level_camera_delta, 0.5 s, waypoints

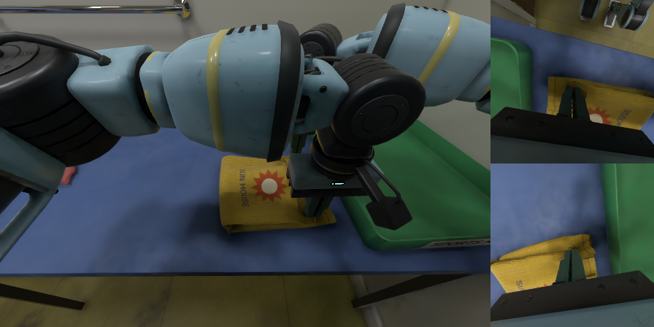R 123 282 327, 5 100 0, 100 -5 2, 2. L 125 287 168, 4 100 0, -100 4 -1, 4. Base. Head 0 45. Camera 333, 0 71 71, 100 0 0

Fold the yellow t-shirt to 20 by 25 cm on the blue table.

R501509500500500499498 L502509500500500499496 B500500500 E499500
